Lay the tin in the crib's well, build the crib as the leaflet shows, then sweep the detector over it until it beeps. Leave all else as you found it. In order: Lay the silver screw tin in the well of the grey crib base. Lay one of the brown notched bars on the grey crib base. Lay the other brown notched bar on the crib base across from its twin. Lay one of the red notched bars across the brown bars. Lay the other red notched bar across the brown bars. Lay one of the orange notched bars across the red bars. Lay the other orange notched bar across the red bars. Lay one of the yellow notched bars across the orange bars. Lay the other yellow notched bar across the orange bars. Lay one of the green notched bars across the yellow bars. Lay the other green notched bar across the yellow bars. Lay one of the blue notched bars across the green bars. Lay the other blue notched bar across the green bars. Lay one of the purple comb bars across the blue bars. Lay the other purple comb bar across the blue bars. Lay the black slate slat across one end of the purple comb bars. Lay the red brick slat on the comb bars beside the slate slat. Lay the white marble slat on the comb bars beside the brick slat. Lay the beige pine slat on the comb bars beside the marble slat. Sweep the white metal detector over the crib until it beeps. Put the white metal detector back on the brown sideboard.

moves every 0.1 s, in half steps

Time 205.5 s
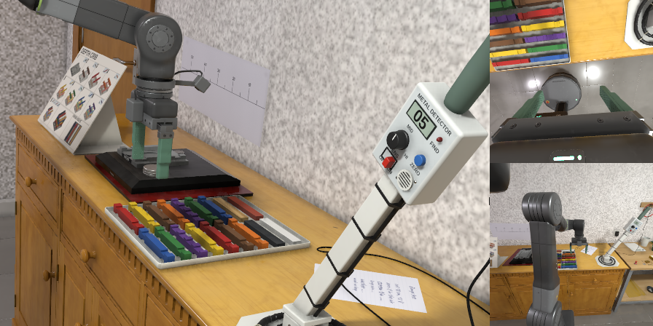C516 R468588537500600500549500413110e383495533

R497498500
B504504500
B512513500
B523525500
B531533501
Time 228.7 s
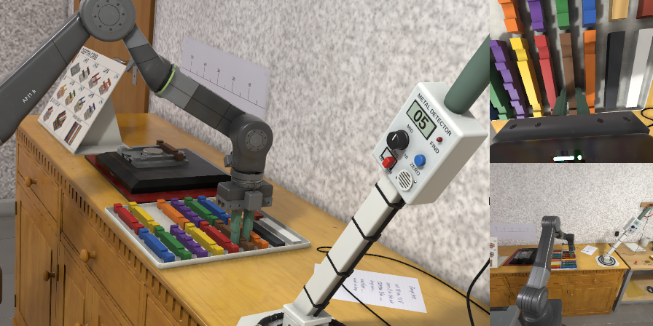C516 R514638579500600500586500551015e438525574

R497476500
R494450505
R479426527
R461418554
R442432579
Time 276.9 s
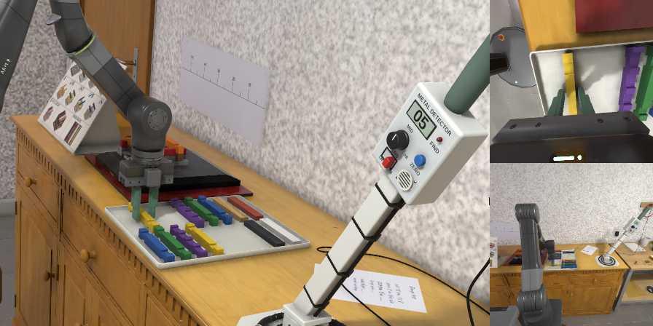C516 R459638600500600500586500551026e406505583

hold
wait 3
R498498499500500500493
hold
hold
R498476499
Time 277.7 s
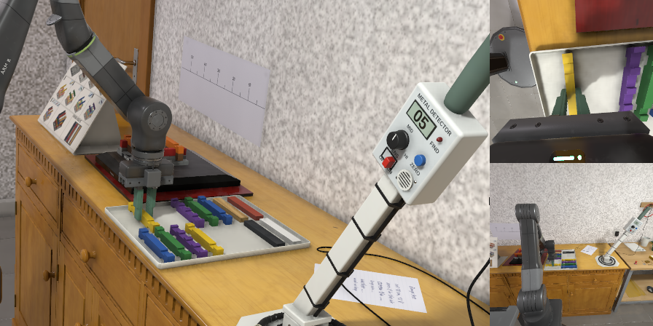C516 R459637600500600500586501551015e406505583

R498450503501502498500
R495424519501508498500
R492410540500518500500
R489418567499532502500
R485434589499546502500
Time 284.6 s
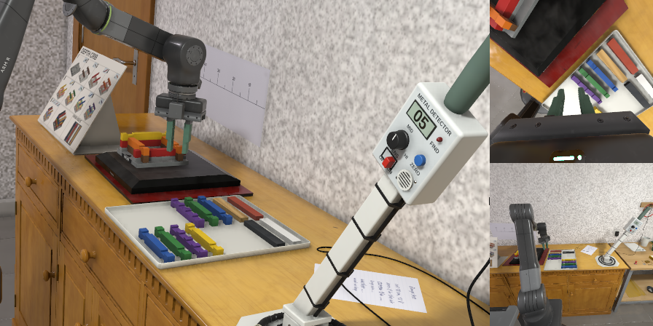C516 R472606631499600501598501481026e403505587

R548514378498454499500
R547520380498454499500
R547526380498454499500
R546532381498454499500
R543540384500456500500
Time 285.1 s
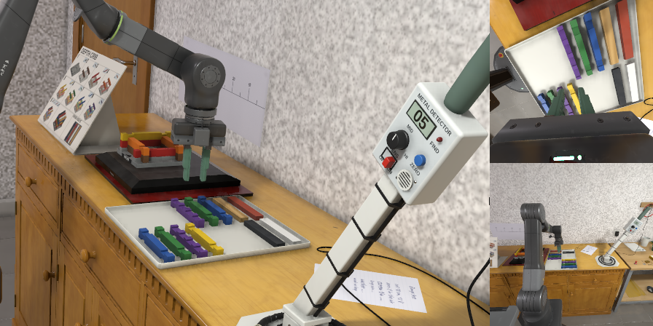C516 R486611598500600500597500525026e411505576

R539554396500460500500
R534566413498468499500
R521560446498482499500
R508546476500492497500
R499524494500498497500
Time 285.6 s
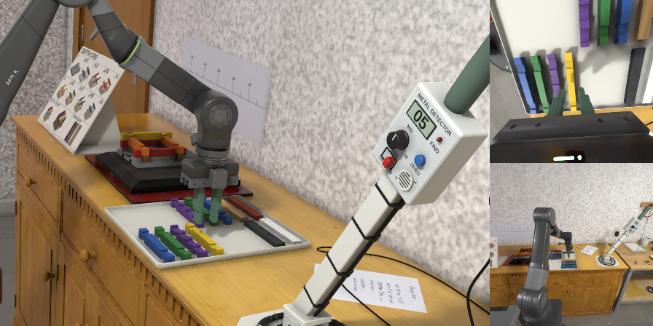C516 R494627576499600500586500551026e422511571

hold
hold
hold
hold
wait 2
R498500503
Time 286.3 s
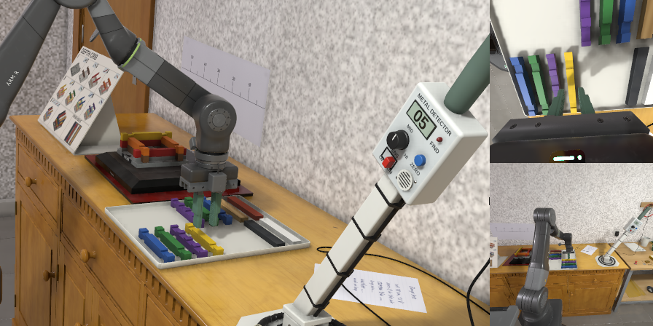C516 R494629576500600500586500551026e423511571

hold
hold
hold
R498510499
R498522499
R497530500
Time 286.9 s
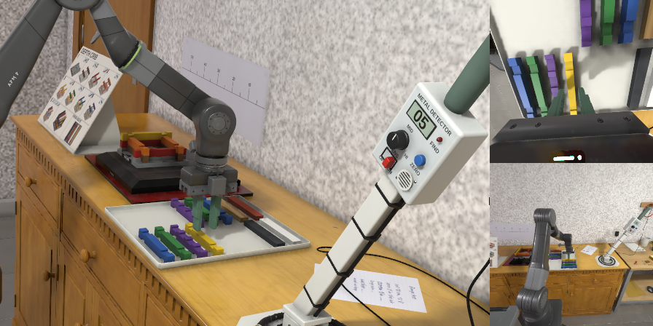C516 R494631576500600500586500551026e424512571

R497532500
R497526500
R498518499500500500484
R498508499
hold
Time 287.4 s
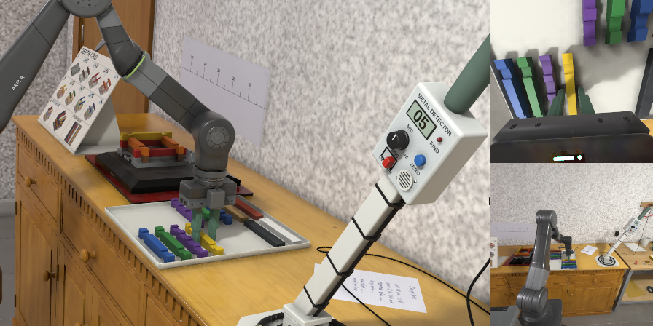C516 R494638576500600500586500551026e427515572

hold
R497498500
hold
R497498500500500500493
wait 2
R498476499
R498448503500502500500
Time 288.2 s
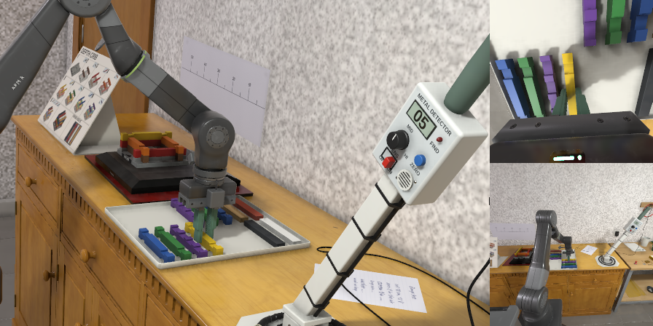C516 R494637576500600500586500551015e426514572

R490422520500508500500
R483410542500516500500
R474416571500532500500
R465434594500546500500
R461452606500552500500
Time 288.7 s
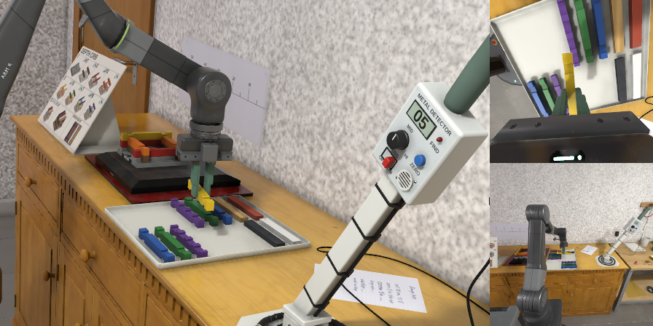C516 R489615591500600500596500529015e413506575

R460460611500552500500
R458468611502552501500
R456474613502554501500
R457478616502554501500
R457482616500554500500
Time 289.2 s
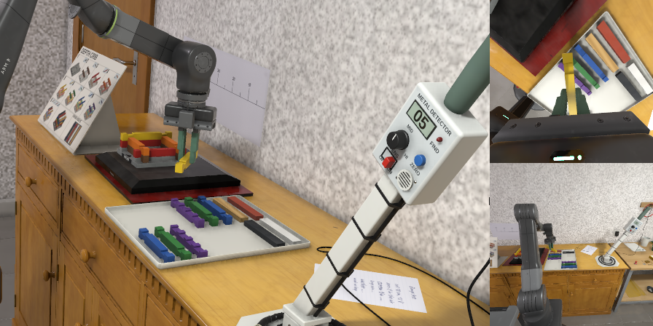C516 R478607622500600499598500479015e405505585

R458486614500554500500
R457490616503552500500
R457494616503552500500
R458498614503554500500
R458504614500554500500
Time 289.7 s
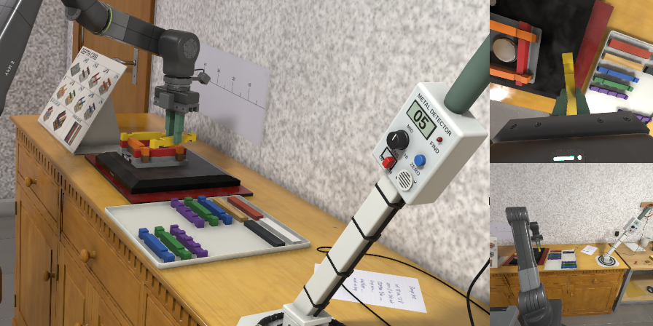C516 R467605654500600500576499434015e401510599

R458508614500550500500
R460516608502540501500
R464524596503528500500
R476528565503514500500
R487526533
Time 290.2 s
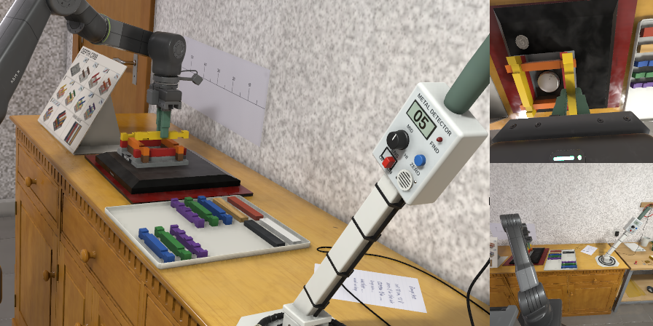C516 R457610681500600499551499414015e400520616

R497514510
hold
hold
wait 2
R499496494
hold
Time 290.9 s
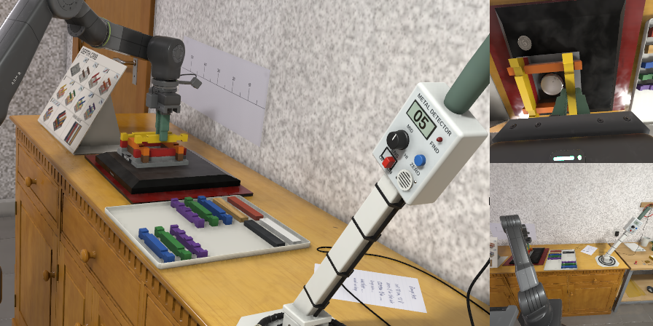C516 R457612683500600500551500414015e400521617

hold
hold
R500506497
R498512496
R498514496
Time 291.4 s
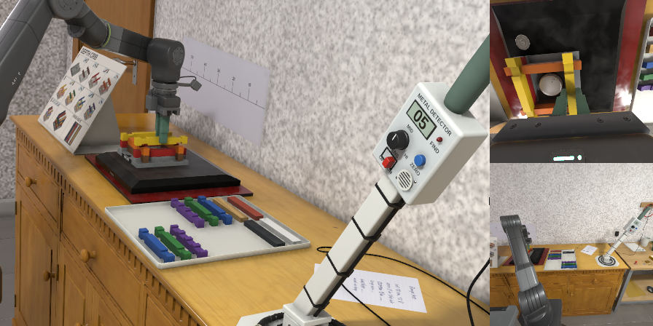C516 R457614682500600500551500414015e400521617

R498512499
R498510499
R500508497
R500506497
R500504497
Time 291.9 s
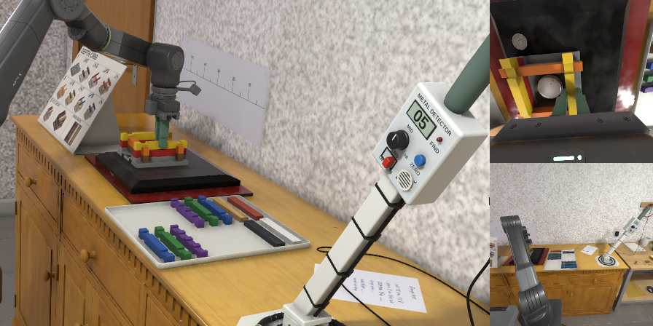C516 R457617682500600500551500414015e401522618

hold
hold
R500500497500500500511
hold
hold
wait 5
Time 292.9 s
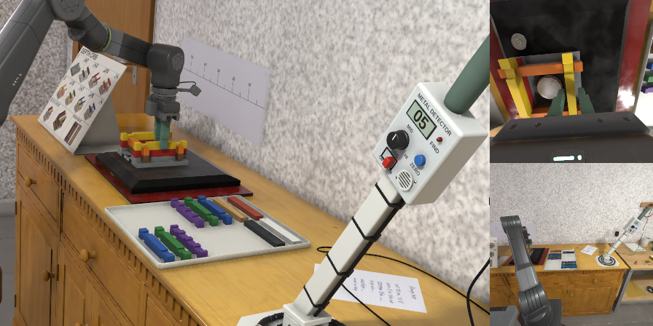C516 R457617682500600500551500414026e401522618

R500472497
R500446493500498500500
R514438465500488500500
R530446438500476500500
R540464422500462500500
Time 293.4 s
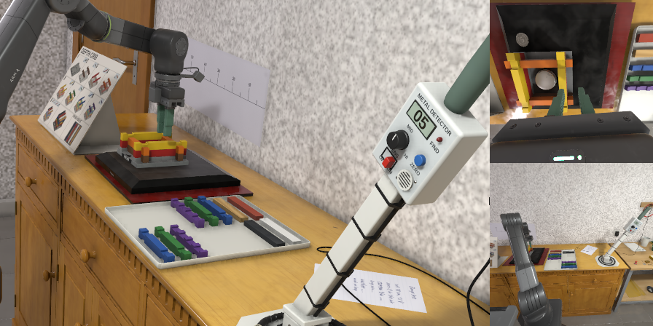C516 R460606676500600500559500419026e400517611

R542482419500452500500
R542494419500446500500
R542498419500444500500
R539504419500444500500
R539506419498444499500
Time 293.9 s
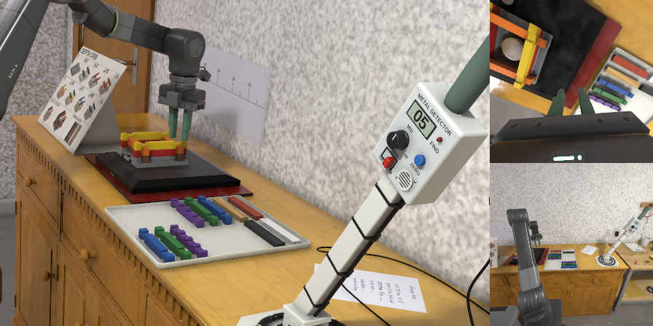C516 R472604654500600500590500457026e404511600

R539510419498444499500
R541516420500444500500
R540522422500446500500
R537526422498446499500
R536534427498444499500
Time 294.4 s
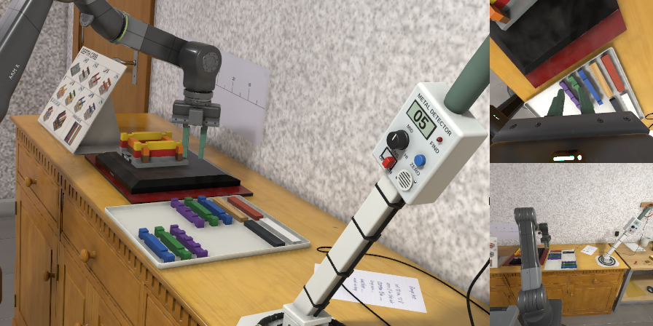C516 R483610633500600500600500508026e410510592

R534546433500444500500
R528560443500446500500
R521568453500452500500
R513560473500470500500
R505544486
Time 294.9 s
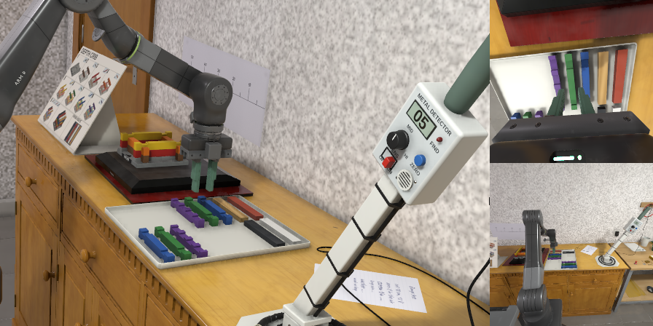C516 R490626619499600500586501550026e419515590

R501522496500498497500
hold
hold
hold
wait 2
R497500500
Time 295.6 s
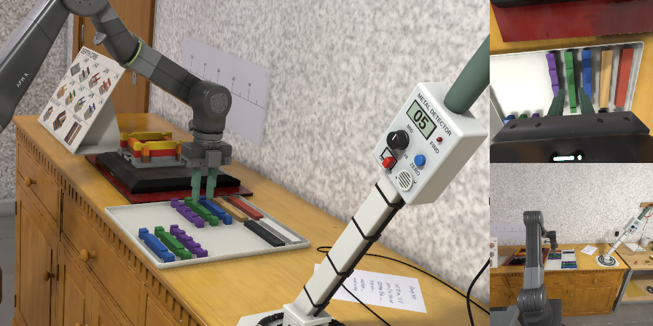C516 R490629618500600500586500551026e420516591

R496500502
hold
hold
hold
R498510499
R498522499
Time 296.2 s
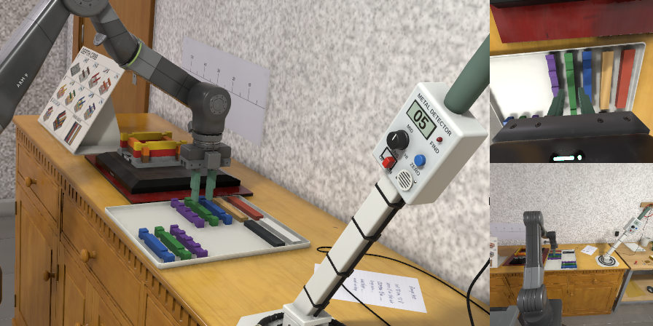C516 R490631619500600500586500551026e420516591

R498530499
R498532499
R498528499
R500518500500500500484
R498506499
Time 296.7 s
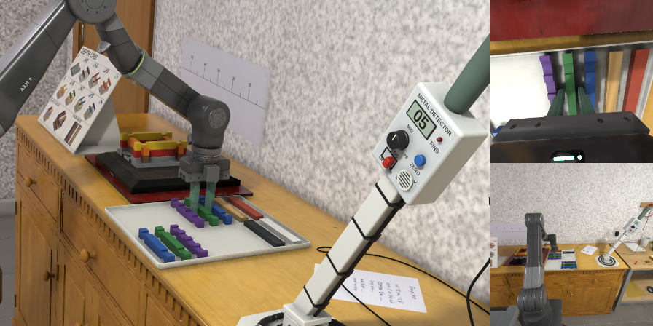C516 R490638619500600500586500551026e423520593

hold
R498498499
hold
hold
R498498499500500500493
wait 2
R498476499
R499448502
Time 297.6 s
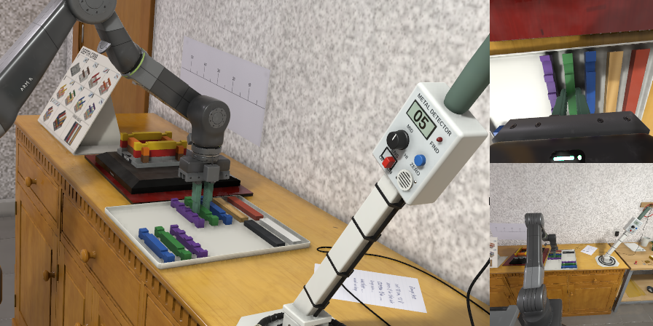C516 R490636619500600500586500551015e423519593

R493418515
R486400535
R475404562
R467420586
R461440604
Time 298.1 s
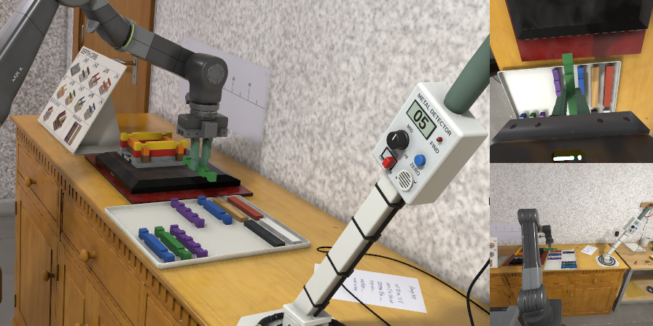C516 R485613632500600499586500551015e412512593

R459452610
R458464614
R457470616
R456480617
R457486618
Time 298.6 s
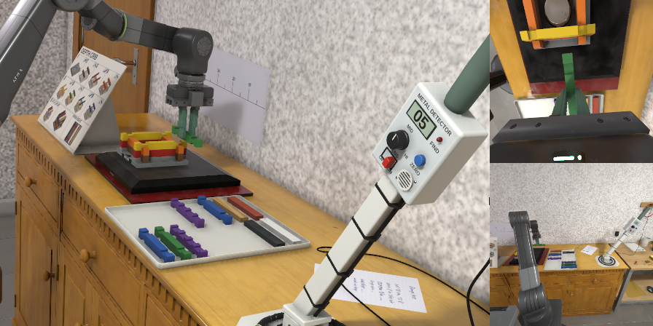C516 R474603664500600499586500551015e407517607

R457494618
R457500616
R458512611
R463524600
R475530569
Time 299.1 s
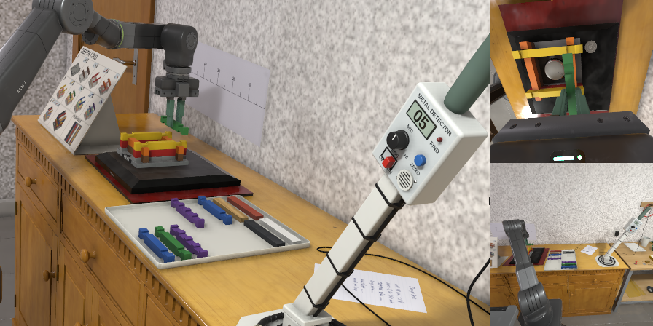C516 R463606695500600499586501551015e404531625

R487528533
R496516509
hold
hold
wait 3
R499498494
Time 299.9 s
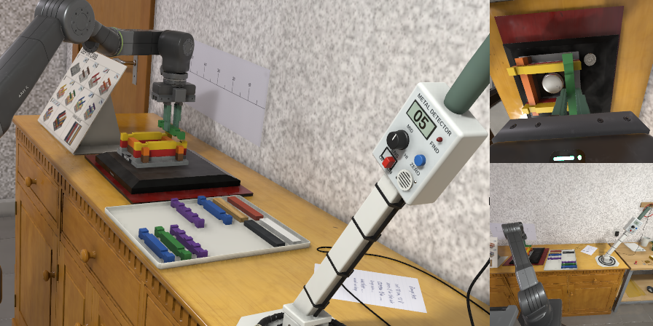C516 R461610700500600500586500551015e404535629

hold
hold
hold
R500504497
R500512497
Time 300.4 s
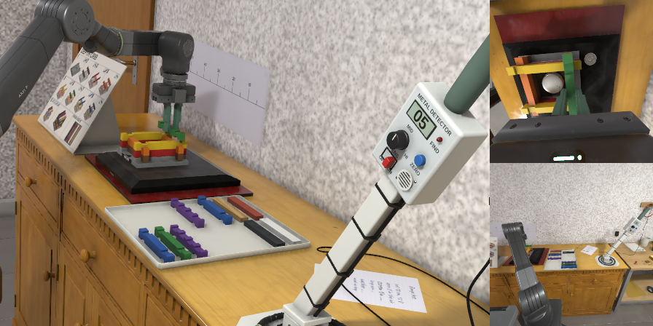C516 R461611699500600499586500551015e404534628

R500514497
R500510497
R500508497
R500508497
R500506497
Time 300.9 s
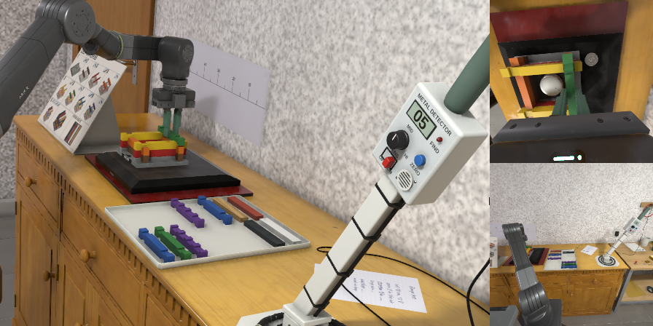C516 R461614700500600500586500551015e405535629

R498504496
hold
hold
hold
R500498497500500500511
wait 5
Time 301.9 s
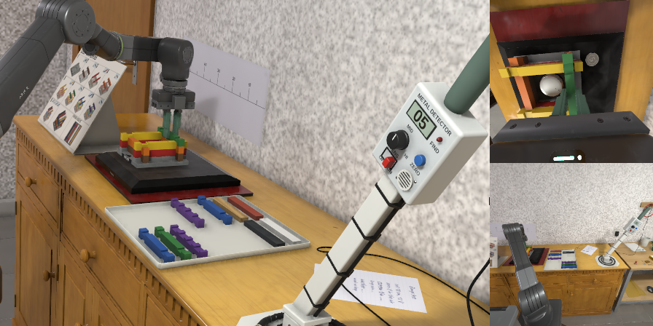C516 R461615699500600499586500551015e405535629

hold
hold
R498498499
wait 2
R500498497
hold
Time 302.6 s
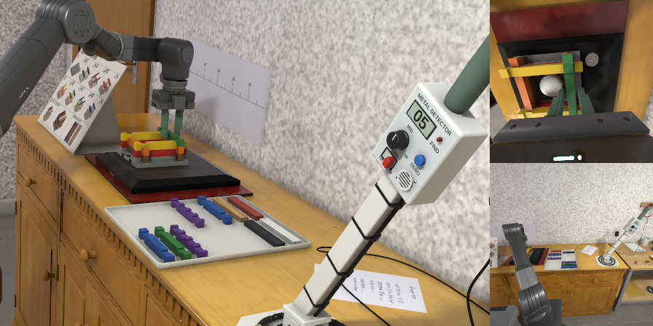C516 R461615700500600499586500551026e405535629

R500484497
R500458497
R502444474
R507446432
R512456396
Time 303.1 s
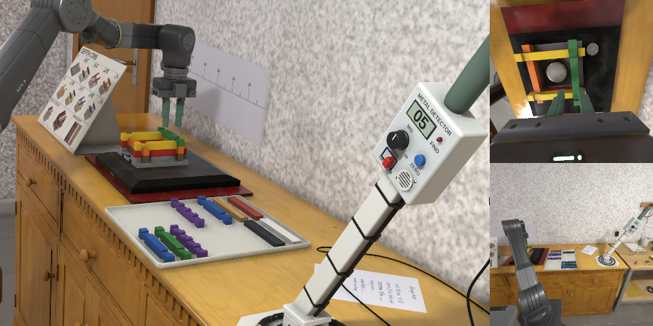C516 R462604690500600500586500551026e403528623

R516472377
R517488372
R517494369
R517496369
R517498369
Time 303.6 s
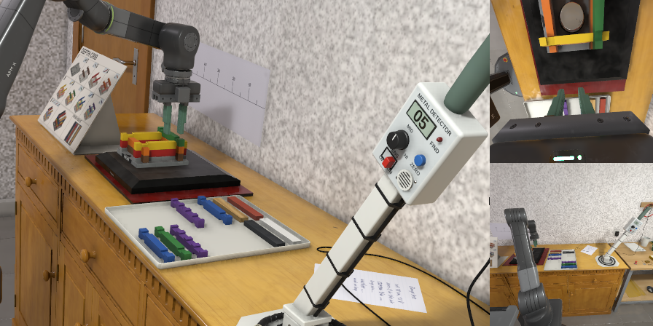C516 R467602655500600500586500551026e401511601

R516500371
R514504370
R515506368
R517510369
R517512372
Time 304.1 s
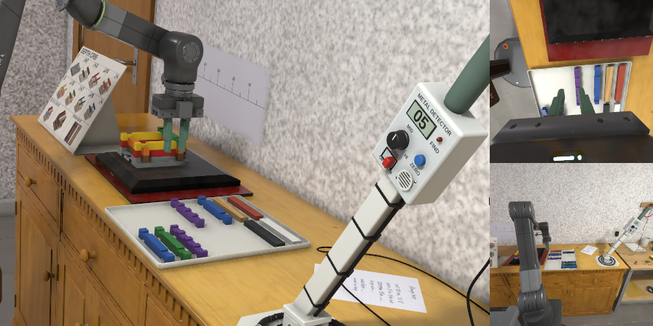C516 R472604620500600500586500551026e399502583

R516516374
R515520373
R515526373
R515532375
R515542378
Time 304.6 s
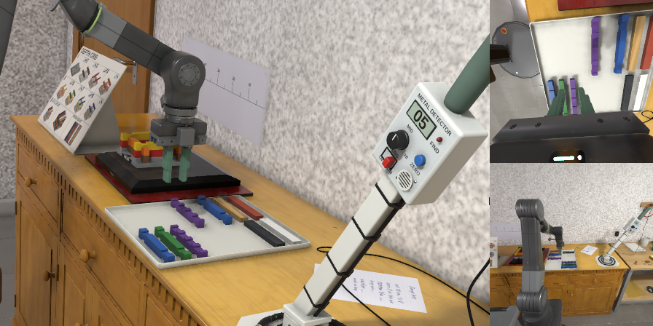C516 R476611585500600500586500551026e401500571

R515554388
R513570404
R510570432
R505558464
R501536488
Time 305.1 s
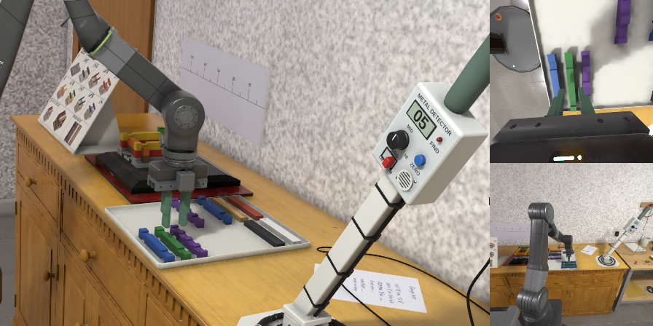C516 R479628566500600500586500551026e412504566

hold
hold
R497498500
hold
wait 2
R498500503
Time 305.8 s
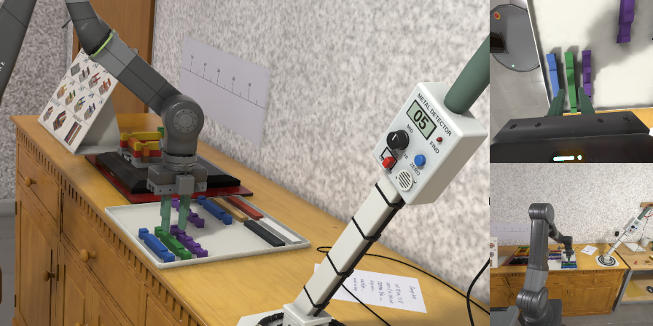C516 R479629567500600500586500551026e413505566

hold
hold
hold
R498510499
R498522499
R498530499
